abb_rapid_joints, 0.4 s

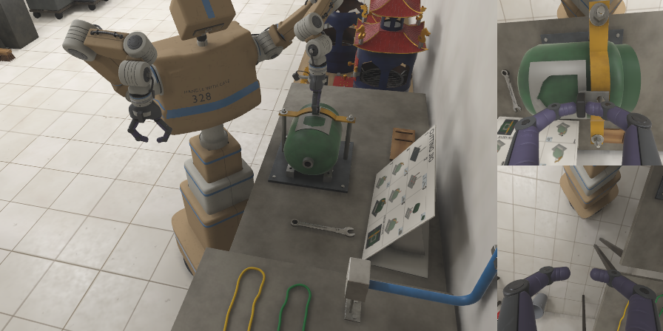R joints 162 29 -139 101 -81 56 85, 336 -327 333, -4 0 -100, 60 80 -2, 26, tips 0 -21 130, 0 21 131. L joints 144 33 -123 110 -72 37 116, 372 265 251, 5 -2 -100, -70 71 -5, 9, tips 0 14 130, 0 -11 132. Torso joints 457. Base. Camera 1346 -518 1066, -67 34 -65, 49 87 -6
T_ROB_R: MoveAbsJ [162.0,29.3,-139.0,100.8,-81.2,55.9,85.2], vmax, fine, tool0;
T_ROB_R: g_MoveTo 25.9;
T_ROB_R: Set_thumb [0.0,-21.3,130.2];
T_ROB_R: Set_index [0.0,21.2,130.6];
T_ROB_L: MoveAbsJ [144.3,33.1,-122.9,110.4,-72.2,36.9,116.4], vmax, fine, tool0;
T_ROB_L: g_MoveTo 8.9;
T_ROB_L: Set_thumb [0.0,14.0,129.8];
T_ROB_L: Set_index [0.0,-11.5,131.7];
Set_torso [456.6];
Set_base [0.0,0.0,0.0];

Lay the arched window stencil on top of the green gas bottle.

T_ROB_R: g_MoveTo 25.8;
T_ROB_R: Set_thumb [0.0,-21.7,130.2];
T_ROB_R: Set_index [0.0,21.6,130.4];
T_ROB_L: MoveAbsJ [146.2,32.3,-122.6,108.2,-74.1,39.5,114.4], vmax, fine, tool0;
T_ROB_L: g_MoveTo 17.6;
T_ROB_L: Set_thumb [0.0,17.9,129.5];
T_ROB_L: Set_index [0.0,-15.9,130.6];
